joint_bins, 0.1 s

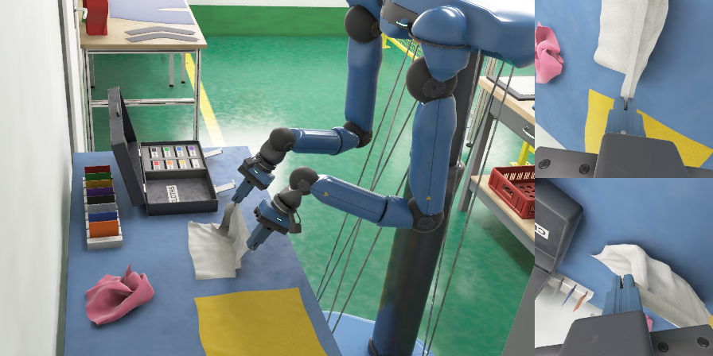R joints -25 -13 119 -13 -76 155, 442 -100 111, 53 2 -85, -64 65 -40, 2. L joints -20 -15 121 -10 -75 -71, 444 126 112, 54 -1 -84, -84 0 -54, 2. Torso joints 745. Base. Camera 792 1448 1102, -23 -83 -50, -97 23 8

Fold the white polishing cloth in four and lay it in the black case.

125 123 126 127 132 131 8 125 123 126 126 132 133 9 128 128 128 128
